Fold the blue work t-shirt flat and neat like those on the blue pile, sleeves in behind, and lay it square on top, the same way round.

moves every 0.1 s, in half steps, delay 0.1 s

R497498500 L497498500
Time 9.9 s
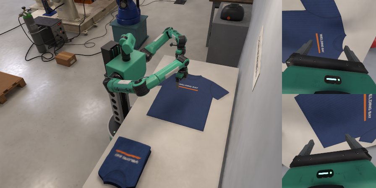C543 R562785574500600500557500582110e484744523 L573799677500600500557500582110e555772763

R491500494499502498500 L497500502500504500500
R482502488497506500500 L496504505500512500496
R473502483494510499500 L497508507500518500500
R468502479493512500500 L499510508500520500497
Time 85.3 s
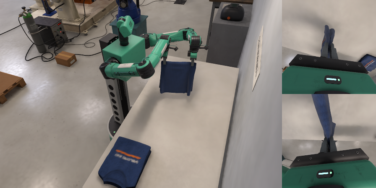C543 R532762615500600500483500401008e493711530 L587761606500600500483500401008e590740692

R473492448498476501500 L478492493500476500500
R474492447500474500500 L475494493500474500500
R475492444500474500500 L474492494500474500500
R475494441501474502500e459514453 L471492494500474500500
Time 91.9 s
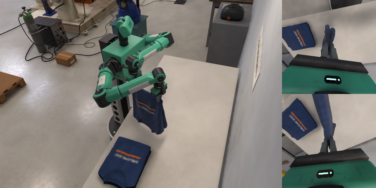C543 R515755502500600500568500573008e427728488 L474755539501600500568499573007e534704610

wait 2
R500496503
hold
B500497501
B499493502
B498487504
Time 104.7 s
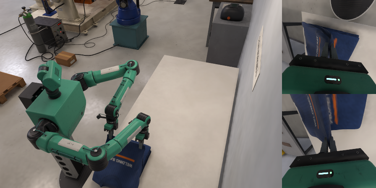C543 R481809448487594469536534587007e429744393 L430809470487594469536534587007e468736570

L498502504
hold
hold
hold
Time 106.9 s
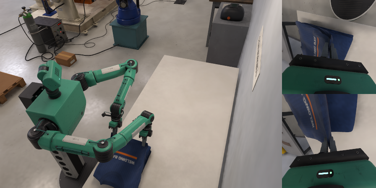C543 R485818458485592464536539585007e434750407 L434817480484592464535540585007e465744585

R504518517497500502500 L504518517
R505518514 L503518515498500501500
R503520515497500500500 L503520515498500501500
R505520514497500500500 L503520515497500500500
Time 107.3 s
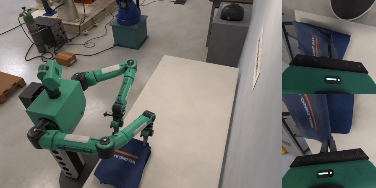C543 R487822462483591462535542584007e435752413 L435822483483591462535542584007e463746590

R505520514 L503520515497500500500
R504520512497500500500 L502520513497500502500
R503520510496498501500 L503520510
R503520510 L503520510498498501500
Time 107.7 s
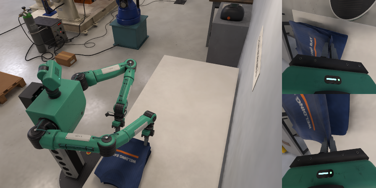C543 R488827465483590460535544583007e436755419 L437826486482590460535544583007e462750595

R501518509498500501500 L501520509498500501500
R500516507498500501500 L500518507497500502500
R500516507 L500516507
R500516507497500500500 L500516507
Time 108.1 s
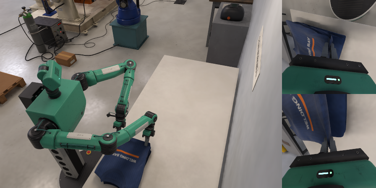C543 R489831467482589458534545582007e436758423 L438831488481589458534546582007e460753598

R502516506 L500516507499500498500
R501516504 L500516507
R501514504 L499516506
R501514504 L498514504498500501500
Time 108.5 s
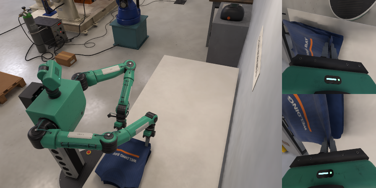C543 R490835469482589458534546582007e436761427 L438834490482589458534546582007e459755600

R501512504 L499514506
R500512503498500501500 L499514506
R500512503 L500512503e500504500
R498512501 L498512501e502502499
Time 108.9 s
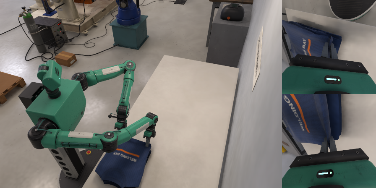C543 R490838470481588457534547582007e436763430 L439838491481588457534547582007e458757601

R497506500 Le502500499
hold
L497498500
R499498498
hold
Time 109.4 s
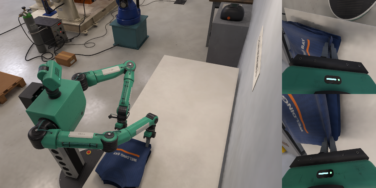C543 R490840470481588457534547582007e436764431 L439839491481588457534547582007e458757600

hold
R498500501 L498500501
R500502503 L498502504
R499502506 L499504506
R501500504 L499502506
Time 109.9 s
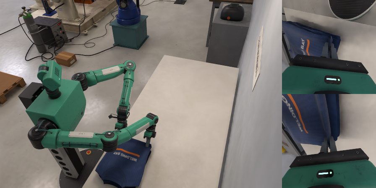C543 R491840471481588457534547582008e436764432 L439840492482588457534547582007e458757601

R500500503 L500500503
R498498501500500500506 L498500501500500500506
R498498501 L498498501
R498498501
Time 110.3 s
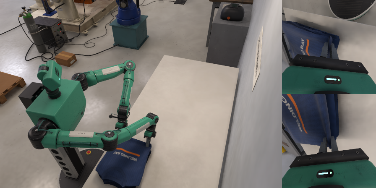C543 R491841471481588457534547581014e436765433 L440840493481588457534547582014e458758602

hold
hold
hold
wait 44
R497498500500500500506 L497498500500500500506
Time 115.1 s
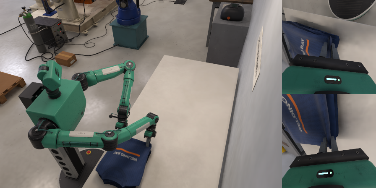C543 R491841472481588457534547581014e436765433 L440840493481588457534547582014e458758602

R497496500
R498496501500500500507 L498498501500500500513
R498496501502500499500 L500498503
R498496501502500499507 L500496503502500499507
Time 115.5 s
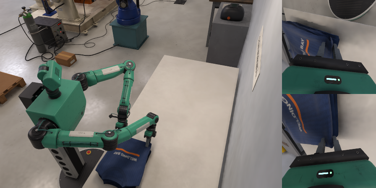C543 R491840472481588457534547581027e436765434 L440840493481588457534547581027e457758602

R500496503 L500496503
R501496504502500499506 L500496503502500499506
R499494506 L501496504
R500492503502500499504 L499494506502500499504
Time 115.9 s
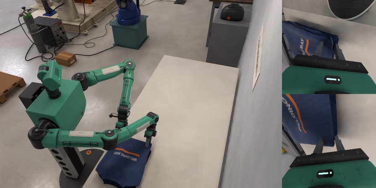C543 R491840473481589458534546582040e436765434 L440839494482589457534546582040e457757603

R499490506503500498500 L500492507504500499500
R501488509505500497504 L501488509506500498504
R503486510507500495500 L504486509508500497500
R503482510508500497504 L504482512507500495504
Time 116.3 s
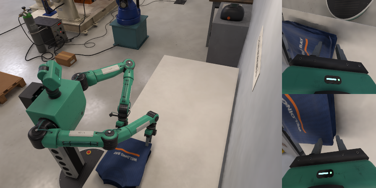C543 R492839475483590460535544583048e436764434 L441838496482590460534544583048e457755604

R503478510508500497500 L504478512507500495500
R502476513508500497503 L502476513508500497503
R501474512506500498500 L501476509508500497500
R500472507508500497507 L502474506508500497507
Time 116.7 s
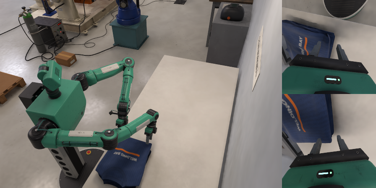C543 R493835477485592464535539585055e437761433 L442834499485592464535539585055e456752605

R501470504509500496500 L501472504509500496500
R500468503511500495507 L500468503511500495507e508466484
R498464501513500493500 L498464501514500495500e512462482
R498460504513500493506 L501460502514500495506
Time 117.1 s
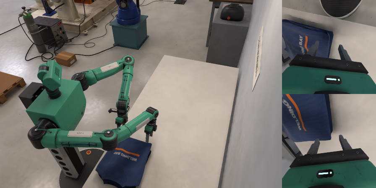C543 R494829479487595470536532587069e437758429 L442828500487595470536532587069e457747604

R500462503514500495500 L500462503513500493500
R498462504514500495504 L500464503513500493504
R495462496509500496500 L500466503511500495500
R490464493508500497503 L500468503508500497503
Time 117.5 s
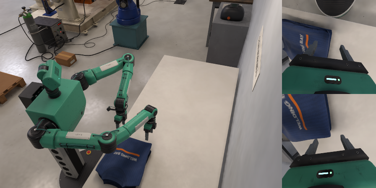C543 R494821480491597479538522590079e437754422 L443820501491597479537522590079e459740600

R481464484506500498500 L501470504504502499500
R475464479503500498503 L502470506504502499503
R469462470503500498500 L502470506506500498500
R462464463504500499503 L503470508505500497503
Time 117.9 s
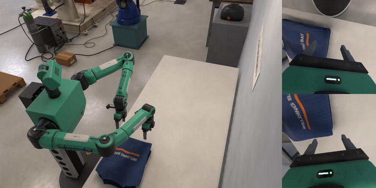C543 R491814477493598483538518591085e435750414 L444814502493598483538518591085e458736600

R456464455504502499500 L503470508503500498500
R452464453504502499503 L504470509503500498503
R448462451506500498500 L505470511506500498500e493478500
R446464448504500499503 L504472512506500498503e492478503
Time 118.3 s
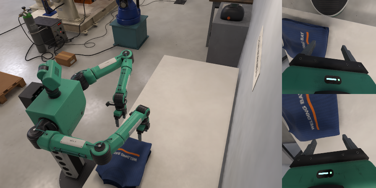C543 R483806469495599487539514591091e432746400 L445808504494599486538515591091e457732601

R442464443504500499500 L504474512506500498500
R440464444504500499504 L504474512503500498504
R439468443504500499500 L505476511503500498500
R439470443504500499503e454486429 L505476511506502498503
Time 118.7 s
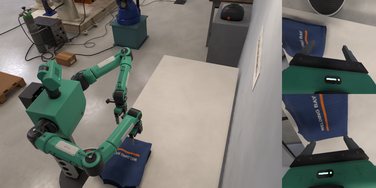C543 R472799458496599490539510592098e424743384 L446802507496599490539511592098e455728603

R442470443504502499500e451486432 L507476513506502498500
R443470445504502499503e449488436 L505476511505500497503
R446474448e451496442 L504480512
R447474450503500500503e450494447 L504478512504500499503
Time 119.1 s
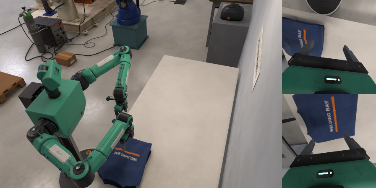C543 R460793446498600494539507592104e413740369 L447798510497600493539507592104e453726604

R451478456504500499500e451494452 L504480512506500498500
R457480460504500499503 L503482510505500497503
R462482463504500499500 L503484510505500497500
R466484470503500498500 L503486510
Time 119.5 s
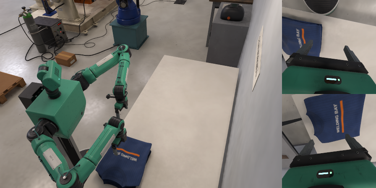C543 R450788436499600497539504592110e403738358 L449794512499600496539504592110e452724606

R473486475 L503486508504500499500
R475488479502500499500 L502486506
R479490481 L500488507
R481490484 L500490507502500499500
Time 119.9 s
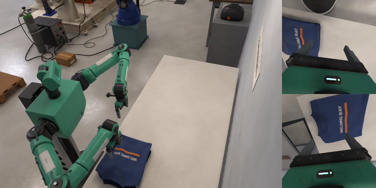C543 R444786430500600499539501592110e395738352 L449791514499600499539501592110e451722606

R481490487501500502500 L499490506
R485492489503500500500 L501490504
R490496493
hold
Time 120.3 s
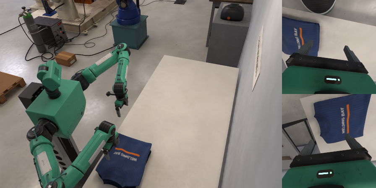C543 R441784427500600500539500592110e391738349 L450789515500600500540501592110e450722607

hold
hold
hold
hold
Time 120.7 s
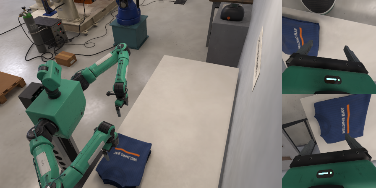C543 R440784427500600500539500592110e390738349 L450789515500600500539501592110e450722607

hold
hold
hold
hold
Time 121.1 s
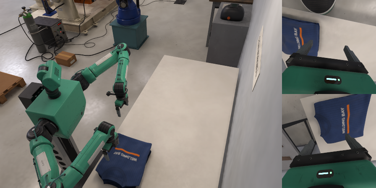C543 R440784427500600500539500592110e390738349 L450789515500600500539500592110e450722607

hold
hold
hold
hold
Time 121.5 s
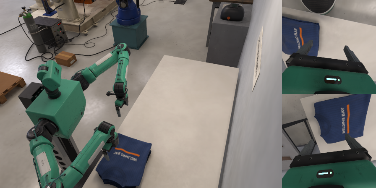C543 R440784427500600500539500592110e390738349 L450789515500600500539501592110e450722607

done
